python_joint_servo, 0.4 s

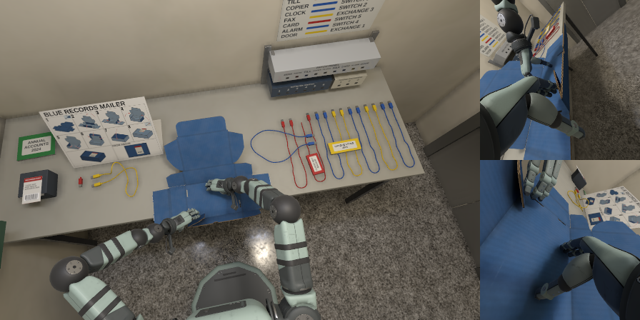R joints 107 6 20 80 -15 -11 -62, 557 -37 863, 2 3 -100, 44 90 3, 81, tips 13 -10 103, 18 89 104, 4 91 105, -10 90 102. L joints 113 39 31 116 1 5 -87, 441 107 882, 4 -7 -100, -47 88 -8, 81, tips 13 10 103, 17 -89 104, 3 -89 105, -10 -90 102. Torso joints 763. Base. Camera 234 -78 2084, 35 -6 -94, -19 -98 0
right.servo_j([1.873, 0.113, 0.343, 1.402, -0.259, -0.187, -1.085])
right.gripper.move(0.081)
right.move_thumb(0.013, -0.010, 0.103)
right.move_index(0.018, 0.089, 0.104)
right.move_middle(0.004, 0.091, 0.105)
right.move_ring(-0.010, 0.090, 0.102)
left.servo_j([1.970, 0.677, 0.541, 2.028, 0.025, 0.081, -1.511])
left.gripper.move(0.081)
left.move_thumb(0.013, 0.010, 0.103)
left.move_index(0.017, -0.089, 0.104)
left.move_middle(0.003, -0.089, 0.105)
left.move_ring(-0.010, -0.090, 0.102)
torso.move(0.763)
base.move(0.000, 0.000, 0.000)

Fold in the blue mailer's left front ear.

right.servo_j([1.843, 0.106, 0.342, 1.377, -0.256, -0.191, -1.084])
right.gripper.move(0.075)
right.move_thumb(0.013, 0.001, 0.105)
right.move_index(0.018, 0.083, 0.106)
right.move_middle(0.003, 0.086, 0.106)
left.servo_j([2.070, 0.766, 0.480, 1.972, 0.046, -0.084, -1.551])
left.move_index(0.018, -0.091, 0.103)
left.move_middle(0.003, -0.089, 0.106)
left.move_ring(-0.011, -0.090, 0.102)
torso.move(0.762)
